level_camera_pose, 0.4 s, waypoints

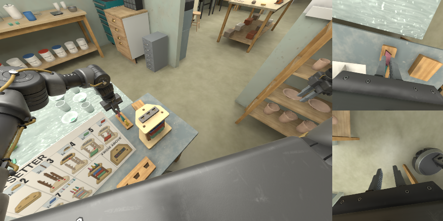R 723 436 399, -1 100 1, -30 0 -95, 30. L -324 601 422, -2 100 -1, 71 2 71, 12. Base. Camera 670, 0 81 58, 100 0 0
R681609350499600501470500405030 L419650356498600499571502571012 B500500500

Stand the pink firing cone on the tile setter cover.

L424630353498600499580502560009
